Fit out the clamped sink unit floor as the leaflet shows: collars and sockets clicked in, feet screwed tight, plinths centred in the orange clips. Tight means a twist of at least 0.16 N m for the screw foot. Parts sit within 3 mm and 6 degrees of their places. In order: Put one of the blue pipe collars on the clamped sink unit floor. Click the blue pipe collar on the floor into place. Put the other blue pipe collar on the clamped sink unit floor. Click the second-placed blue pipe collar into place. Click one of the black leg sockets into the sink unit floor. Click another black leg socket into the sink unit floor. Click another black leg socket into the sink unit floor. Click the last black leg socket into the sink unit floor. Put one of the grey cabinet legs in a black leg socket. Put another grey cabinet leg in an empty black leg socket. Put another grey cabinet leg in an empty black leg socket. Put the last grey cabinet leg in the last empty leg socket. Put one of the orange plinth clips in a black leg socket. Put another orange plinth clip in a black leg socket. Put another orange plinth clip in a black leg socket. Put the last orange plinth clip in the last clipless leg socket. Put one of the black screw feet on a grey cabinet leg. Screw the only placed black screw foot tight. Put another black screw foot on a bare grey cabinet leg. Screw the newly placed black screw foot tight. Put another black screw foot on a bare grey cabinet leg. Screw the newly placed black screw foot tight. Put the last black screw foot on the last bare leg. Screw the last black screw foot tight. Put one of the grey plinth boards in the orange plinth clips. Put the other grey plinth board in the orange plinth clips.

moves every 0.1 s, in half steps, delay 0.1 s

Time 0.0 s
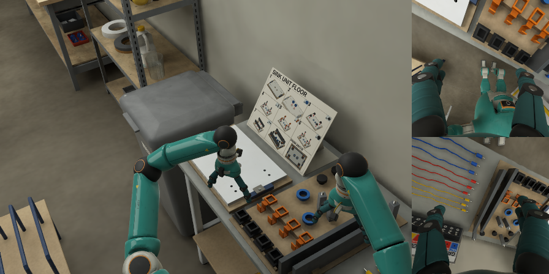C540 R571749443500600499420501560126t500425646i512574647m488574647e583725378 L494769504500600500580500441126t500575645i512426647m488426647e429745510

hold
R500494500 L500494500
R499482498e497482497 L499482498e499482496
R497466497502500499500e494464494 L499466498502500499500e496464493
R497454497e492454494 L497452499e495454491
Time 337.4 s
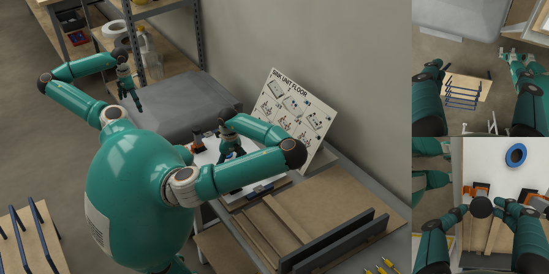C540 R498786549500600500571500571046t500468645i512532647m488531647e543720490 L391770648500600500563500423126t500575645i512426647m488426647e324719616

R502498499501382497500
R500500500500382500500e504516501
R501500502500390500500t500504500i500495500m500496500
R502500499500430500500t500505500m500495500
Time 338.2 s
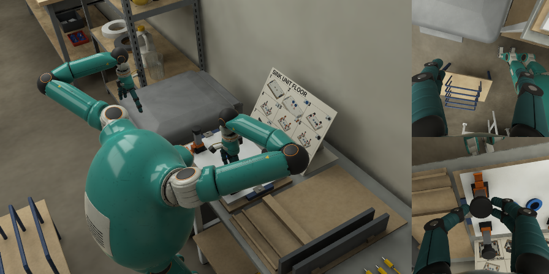C540 R498786549500600500460499592036t500473645i512527647m488526647e544725490 L391770648500600500563500423126t500575645i512426647m488426647e324719616

Rt500508497i500494498m500494498
Rt500513496i500490497m500490497
R500500500500508500500t500515495i500489497m500489497
R500500500501550502500t500515495i500488497m500489497e496490499
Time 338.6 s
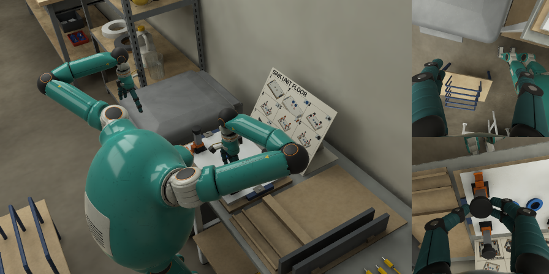C540 R498786549500600500461500592033t500474645i512525646m488525646e544724490 L391770648500600500563500423126t500575645i512426647m488426647e324719616

R498500501501594502500m500488497
R498500501500614500500
R498500501498618501500e496482501
R500500500501620502500
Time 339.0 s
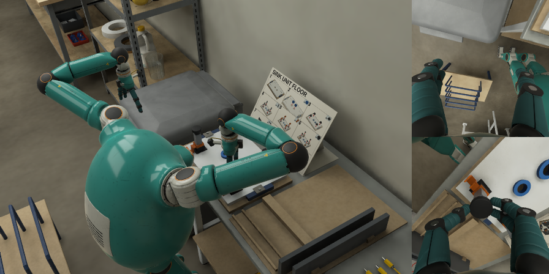C540 R498786549500600500527500596033t500475645i512525646m488525646e543722490 L391770648500600500563500423126t500575645i512426647m488426647e324719616

R500500500501620502500
R500500500501620502500e496486499
R501500502500620500500
R501500502500618500500e494480502
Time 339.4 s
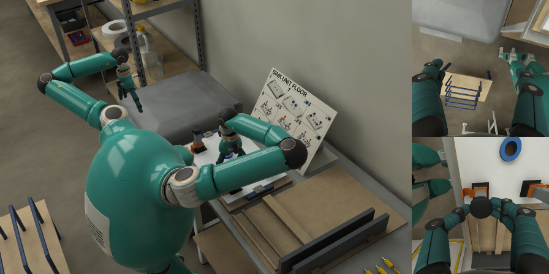C540 R498786549500600500592500538033t500475645i512525646m488525646e542719490 L391770648499600500563500423126t500575645i512426647m488426647e324719616

R501500502501618502500
R500500500501620502500
R500500500500620500500e494482500
R501500502500620500500
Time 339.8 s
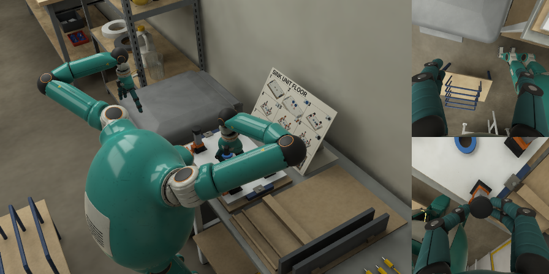C540 R498786549500600500588500452033t500475645i512525646m488525646e541716490 L391770648500600500563500423126t500575645i512426647m488426647e324719616

R501500502501618502500
R502500499501618502500e493484498
R502500499500620500500
R500500500500620500500
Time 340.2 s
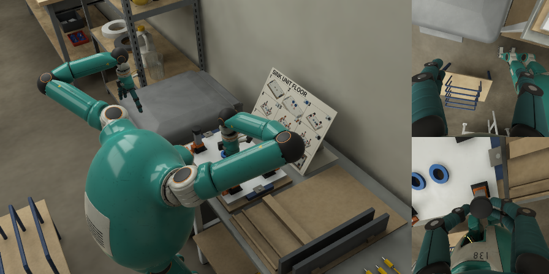C540 R498786549500600500519500402033t500475645i512525646m488525646e540712490 L391770648500600500563500423126t500575645i512426647m488426647e324719616

R500500500501618502500e493482498
R502500499501618502500
R502500499501620502500
R502500499500620500500e492482500
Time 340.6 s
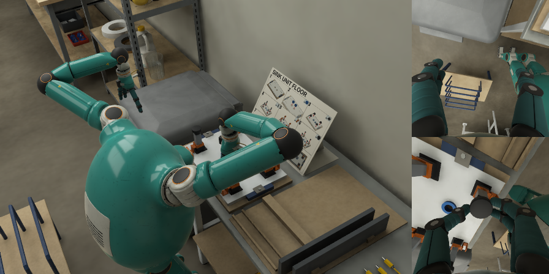C540 R498786549500600500435500424033t500475645i512525646m488525646e539708489 L391770648500600500563500423126t500575645i512426647m488426647e324719616

R500500500500620500500
R500500500500618500500e490478501
R501500497501618502500
R499500498501620502500
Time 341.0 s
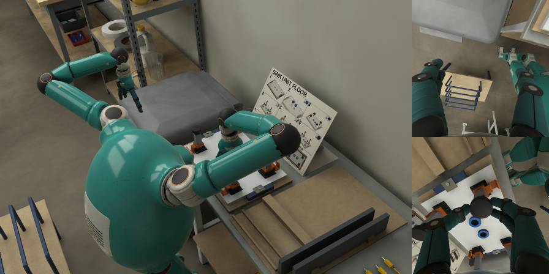C540 R498786549500600500400500502033t500475645i512525646m488525646e537705490 L391770648500600500563500423126t500575645i512426647m488426647e324719616

R500500500500612500500t500511497i500491498m500491498e490478501
R500500500500570500500t500504499i500497499m500497499
Rt500499500i500501500m500501500
R500500500500504500500t500498500i500502500m500502500
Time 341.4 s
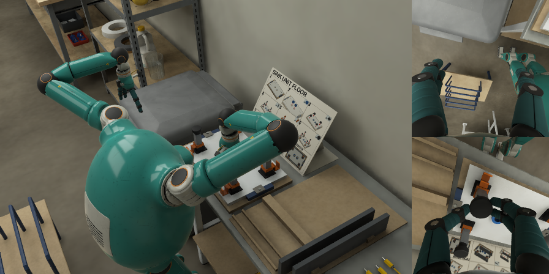C540 R498786549500600500422500562034t500474645i512526647m488525646e535701490 L391770648500600500563500423126t500575645i512426647m488426647e324719616

Rt500497500i500503500m500503500
R500500500t500496500i500504500m500504500
Rt500497500
Rt500498500
Rt500498500
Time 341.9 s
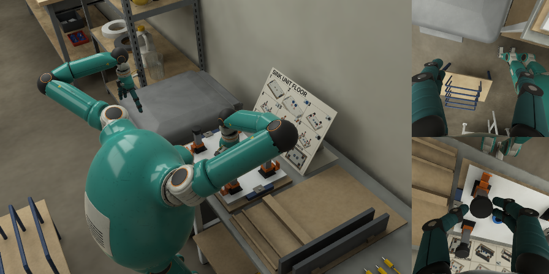C540 R498786549500600500422500562045t500469645i512530647m488530646e535701490 L391770648500600500563500423126t500575645i512426647m488426647e324719616

Ri500501500m500501500
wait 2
R500500500500450500500
R501500502500400500500
R503500501500384500500
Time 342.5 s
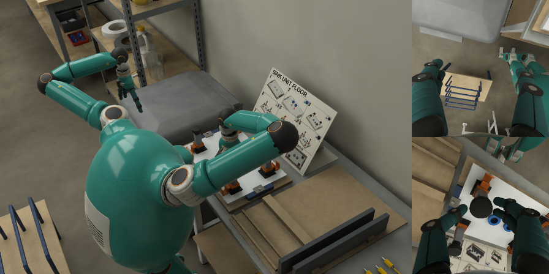C540 R498786549500600500409500541046t500468645i512531647m488531646e535702489 L391770648500600500563500423126t500575645i512426647m488426647e324719616

R501500502499382498500e507514502
R500500500499380498500
R498500501499380498500
R500502500500382500500e508516500
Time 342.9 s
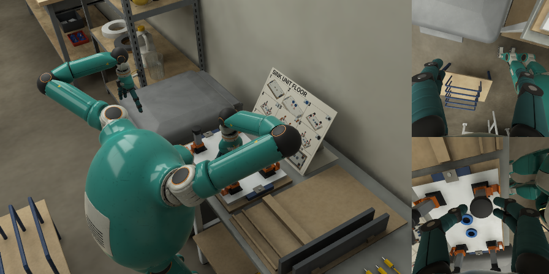C540 R498786549500600500411500455046t500468645i512531647m488531646e537706489 L391770648500600500563500422126t500575645i512426647m488426647e324719616

R499500503500382500500
R498500501500382500500
R498500501501380497500e506514500
R500500500501380497500
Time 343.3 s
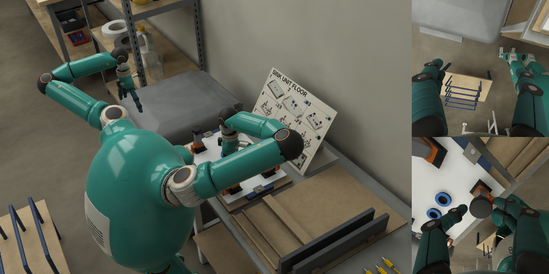C540 R498786550500600500490500401046t500468645i512531647m488531646e539711490 L391770648500600500563500423126t500575645i512426647m488426647e324719616

R498500501499382498500
R497500499500382500500e504514501
R499500498500382500500
R499500498500382500500
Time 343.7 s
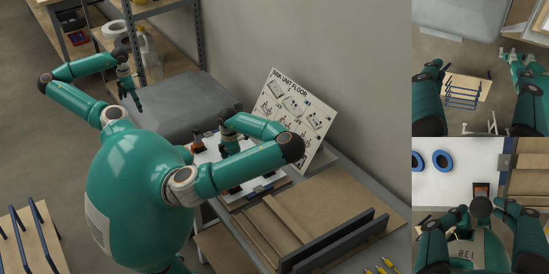C540 R498786550500600500571500429046t500468645i512531647m488531646e541714490 L391770648500600500563500423126t500575645i512426647m488426647e324719616

R500502500500380500500e503516503
R500500500499380498500
R499500498499382498500
R499502498500382500500e506516498
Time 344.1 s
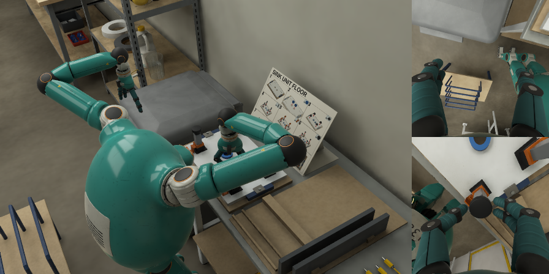C540 R498786549500600500600500500046t500468645i512531647m488531646e541716490 L391770648500600500563500422126t500575645i512426647m488426647e324719616

R502500499500380500500
R502500499500380500500
R499500498500382500500e504512499
R499500498500382500500
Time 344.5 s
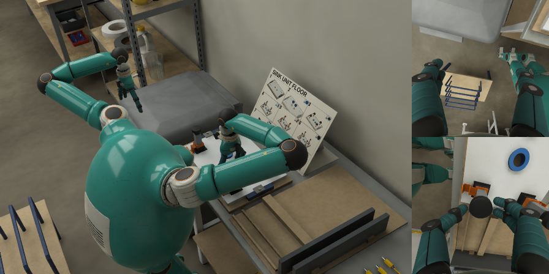C540 R498786549500600500554500584046t500468645i512531647m488531646e543721490 L391770648500600500563500423126t500575645i512426647m488426647e324719616

R500498500502380499500
R502500499500380500500e503514501
R502500499499390498500t500503500i500496500m500496500
R501502502499432498500t500509500i500495500m500495500
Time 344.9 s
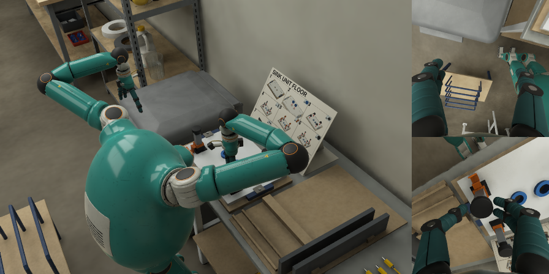C540 R498786549500600500470500596045t500468645i512530647m488530646e544724490 L391770648500600500563500423126t500575645i512426647m488426647e324719616

R500502500500474500500t500504500i500495500
Rt500504500i500495500m500495500
Rt500499500i500495500m500501500
Rt500504499i500498499m500498499
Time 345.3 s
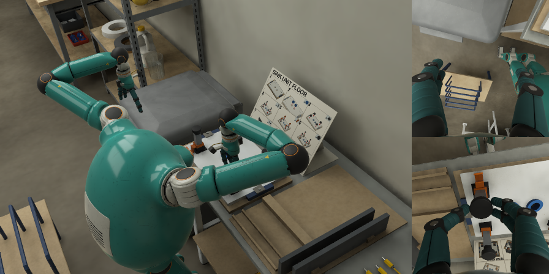C540 R498786549500600500460500591036t500473645i512526647m488526647e544725490 L391770648500600500563500423126t500575645i512426647m488426647e324719616

Rt500510497i500495498m500494498
Rt500515496i500492498m500490498
R500500500500508500500t500510497i500493498m500493498
R500498500500550500500t500510497i500492498m500492498
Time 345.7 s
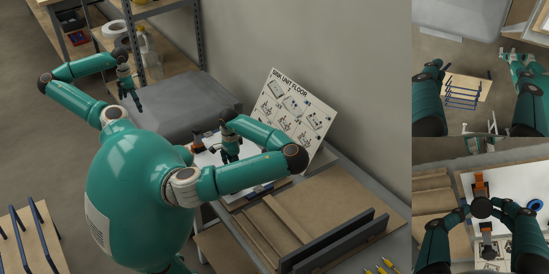C540 R498786549500600500460500592034t500475645i512526646m488526646e544725490 L391770648500600500563500423126t500575645i512426647m488426647e324719616

R498498501500594500500i500491498e496482499
R498500501500614500500m500491498
R498500501500618500500t500511497
R501500502501620502500t500513496i500490497m500489497e496484499
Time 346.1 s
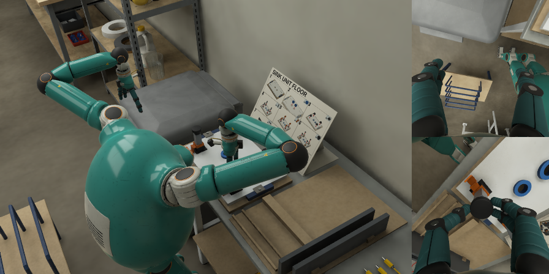C540 R498786549500600500527500596033t500475645i512526646m488526646e543722490 L391770648500600500563500423126t500575645i512426647m488426647e324719616

R501500502501620502500t500514496i500489497m500488497
R500500500500620500500
R500500500500618500500e496482499
R499500503501618502500
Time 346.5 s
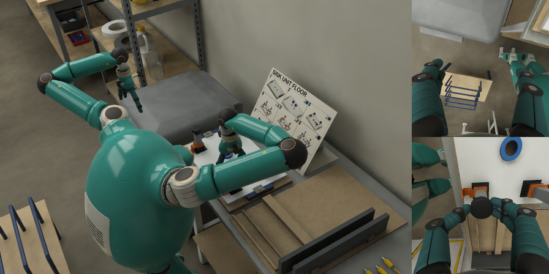C540 R498786549500600500592500539033t500475645i512525646m488526646e542719490 L391770648500600500563500423126t500575645i512426647m488426647e324719616

R501500502501620502500
R503500501500620500500e494482500
R500500500500620500500
R500500500500620500500
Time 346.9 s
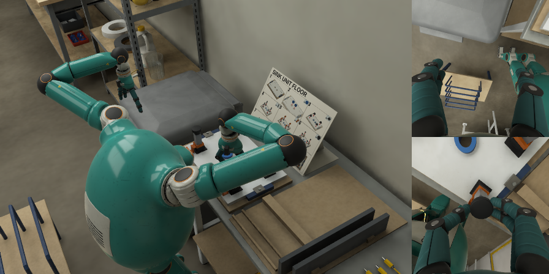C540 R498786550500600500588500453033t500475645i512525646m488526646e541716490 L391770648500600500563500423126t500575645i512426647m488426647e324719616

R502500499500618500500e494482500
R503500501500618500500
R500500500501620502500
R500498500501620502500e491482499
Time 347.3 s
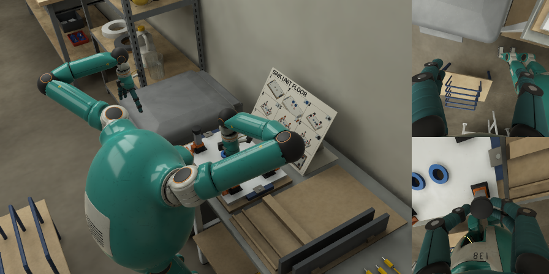C540 R498786550500600500519500402033t500475645i512525646m488526646e540712490 L391770648500600500563500423126t500575645i512426647m488426647e324719616

R502500499498618501500
R502500499500618500500
R500502500501620502500e495486497
R502500499501620502500
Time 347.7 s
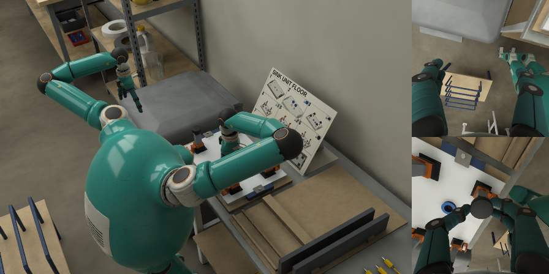C540 R498786550500600500435500424033t500475645i512525646m488526646e539709490 L391770648499600500563500423126t500575645i512426647m488426647e324719616

R501498497500620500500e491480499
R499498498500618500500
R498500501501618502500
R500500500501620502500e490482501
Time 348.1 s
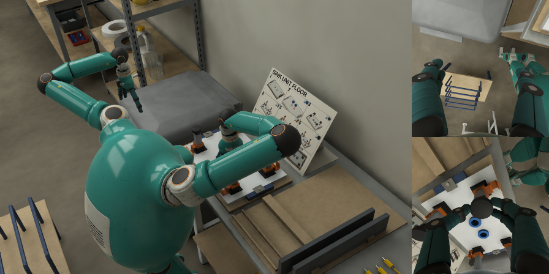C540 R498786549500600500400500502033t500475645i512525646m488526646e537705489 L391770648500600500563500423126t500575645i512426647m488426647e324719616

R499500498498612501500t500511497i500492498m500491498
R500500500500570500500t500504499i500497499m500497499
R500500500t500499500i500501500m500501500
R500500500500504500500t500498500i500502500m500502500
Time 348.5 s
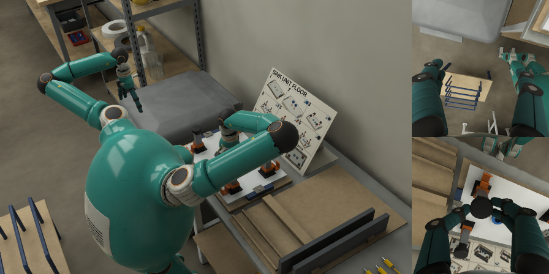C540 R498787549500600500422500562034t500474645i512526646m488526646e535702490 L391770648500600500563500423126t500575645i512426647m488426647e324719616

Rt500497500i500503500m500503500
Rt500496500i500504500m500504500
Rm500503500
Rt500497500
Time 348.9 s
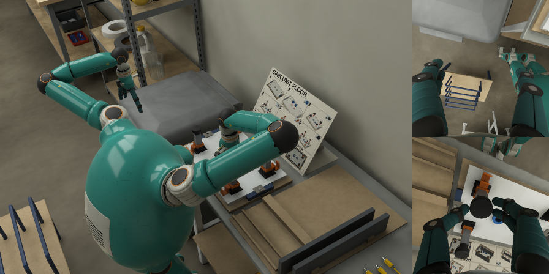C540 R498786549500600500422500562043t500470645i512530646m488531646e535702490 L391770648500600500563500423126t500575645i512426647m488426647e324719616

Rt500498500
Ri500501500
Rt500499500
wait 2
R500500500500450500500e502504499
R500500500500400500500
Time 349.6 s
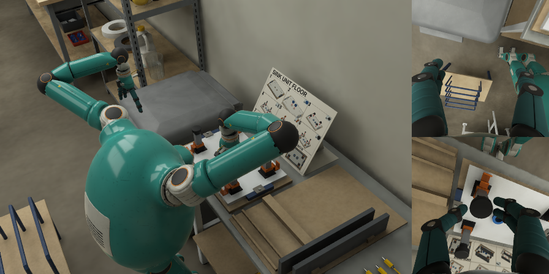C540 R498787549500600500414500550046t500468645i512531646m488531646e536702490 L391770648500600500563500423126t500575645i512426647m488426647e324719616

R501500502500382500500
R501500502500382500500e508516500
R501500502499382498500
R500500500499380498500
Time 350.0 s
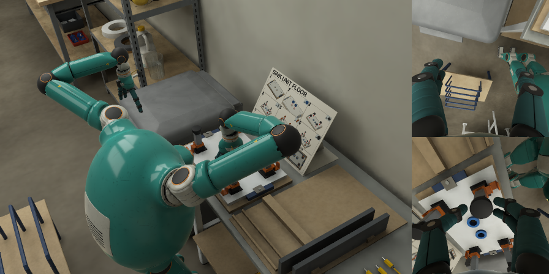C540 R498786549500600500403500476046t500468645i512531646m488531646e537706490 L391770648500600500563500423126t500575645i512426647m488426647e324719616

R498500501500380500500e508516500
R498500501500382500500
R498500501500382500500
R500500500500380500500e506516500
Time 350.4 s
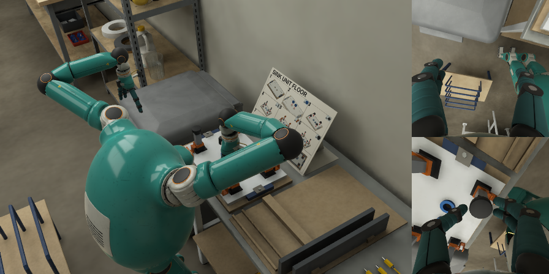C540 R498786549500600500458500409046t500468645i512531646m488531646e539709490 L391770648500600500563500423126t500575645i512426647m488426647e324719616

R500500500502380499500
R498500501501382497500
R497502499499382498500e505512503
R498500501500380500500
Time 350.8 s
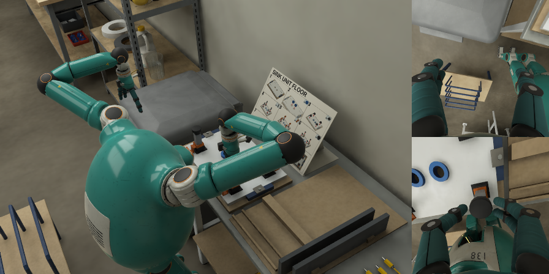C540 R498786550500600500544500410046t500468645i512531646m488531646e540713490 L391770648500600500563500423126t500575645i512426647m488426647e324719616

R500500500500380500500
R499500498500382500500e504512499
R499500498499382498500
R499500498501380497500
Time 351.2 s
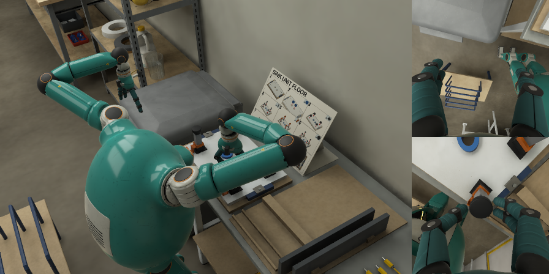C540 R498786549500600500598500478046t500468645i512531646m488531646e541716490 L391770648500600500563500422126t500575645i512426647m488426647e324719616

R499502498500380500500e506516498
R501500497500380500500
R502500499500382500500
R502500499500382500500e504514499
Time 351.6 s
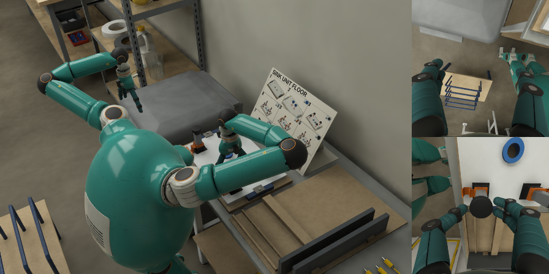C540 R498786549500600500578500563046t500468645i512531646m488531646e542719490 L391770648500600500563500423126t500575645i512426647m488426647e324719616

R500500500499380498500
R500500500499380498500
R502500499500380500500e503512501
R503500501500390500500t500504500i500496500m500496500
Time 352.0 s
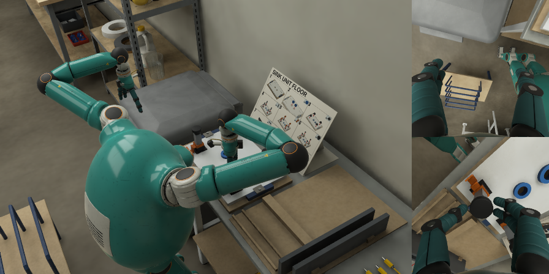C540 R498787549500600500500500600046t500468645i512531646m488531646e543723490 L391770648500600500563500423126t500575645i512426647m488426647e324719616

R500500500500432500500i500495500
R500500500500474500500t500505500i500495500m500496500
Rt500505500i500495500m500496500
Rt500504500i500495500m500496500
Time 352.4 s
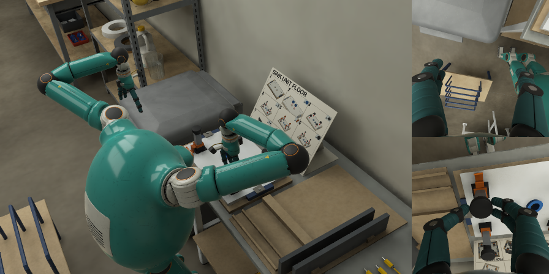C540 R498786549500600500459500591037t500472645i512527646m488527646e544725490 L391770648500600500563500423126t500575645i512426647m488426647e324719616

R500500500t500499500i500501500m500499500
Rt500505498i500496499m500497499
Rt500512497i500492498m500493498
R500500500500508500500t500516495i500488497m500489497
R500500500500550500500
R498500501500594500500t500515495i500487496m500488497e496484499
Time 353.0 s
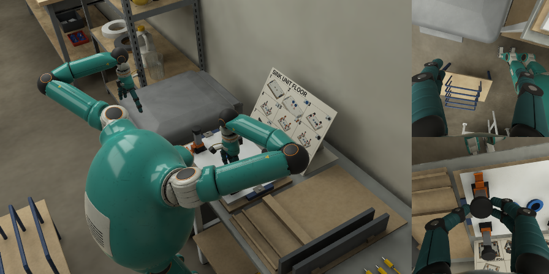C540 R498786549500600500461500592033t500475645i512525646m488526646e544725490 L391770648500600500563500423126t500575645i512426647m488426647e324719616

R498500501500614500500
R498500501500618500500
R500500500501620502500i500488497e494484500
R500500500501620502500
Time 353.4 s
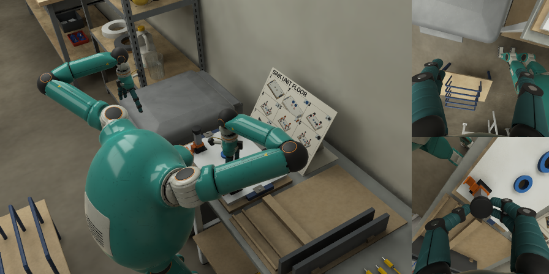C540 R498787549500600500537500593033t500475645i512525646m488525646e543722490 L391770648500600500563500422126t500575645i512426647m488426647e324719616

R500500500500620500500
R500500500500620500500e496484501
R501500502501620502500
R501500502501620502500
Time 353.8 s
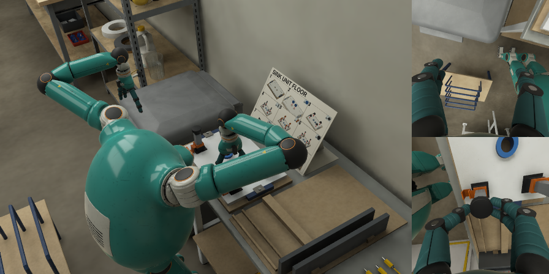C540 R498787549500600500596500529033t500475645i512525646m488525646e542718490 L391770648500600500563500423126t500575645i512426647m488426647e324719616

R501500502500618500500e494480500
R501500502500618500500
R500500500500620500500
R500500500501620502500e494484500
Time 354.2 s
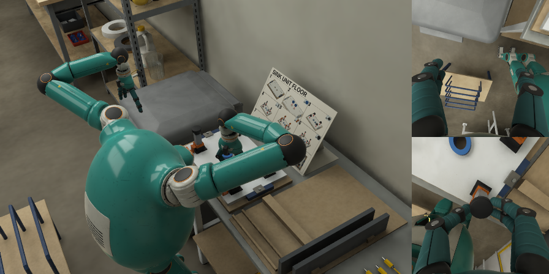C540 R498787550500600500583500444033t500475645i512525646m488525646e541715490 L391770648500600500563500423126t500575645i512426647m488426647e324719616

R502500499501618502500
R502500499500618500500
R502500499500620500500e492482500
R500500500501620502500
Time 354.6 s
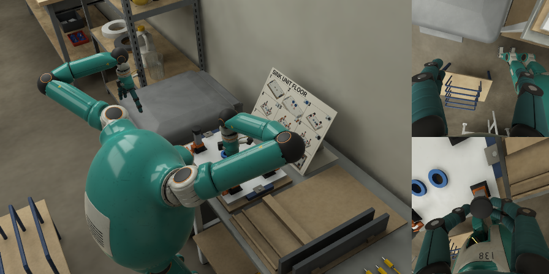C540 R498787549500600500509500400033t500475645i512525646m488525646e540712490 L391770648500600500563500423126t500575645i512426647m488426647e324719616

R500500500501620502500
R502500499499618503500e492482500
R502500499498618501500
R500500500500620500500
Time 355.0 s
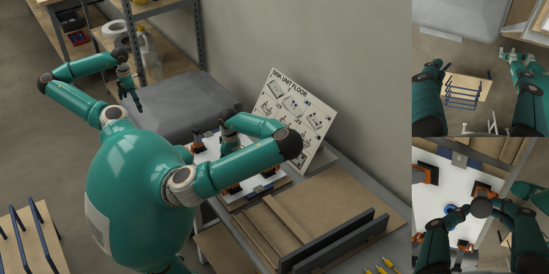C540 R498787549500600500428500431033t500475645i512525646m488525646e538708490 L391770648499600500563500423126t500575645i512426647m488426647e324719616

R499500498500620500500
R501500497500618500500e491480499
R500500500501618502500
R500500500501612502500t500511497i500490498m500491498
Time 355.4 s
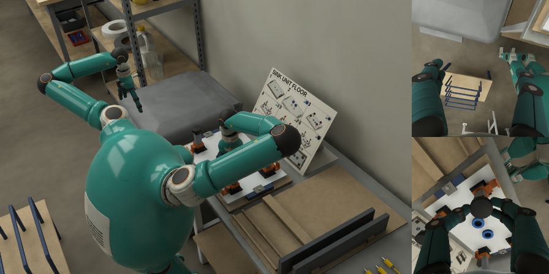C540 R498787549500600500401500512033t500475645i512525646m488525646e537705490 L391770648500600500563500423126t500575645i512426647m488426647e324719616

R500500500500570500500t500504499i500497499m500497499
R499500498500526500500t500499500i500501500m500501500
R500500500500504500500t500498500i500502500m500502500
Rt500497500i500503500m500503500
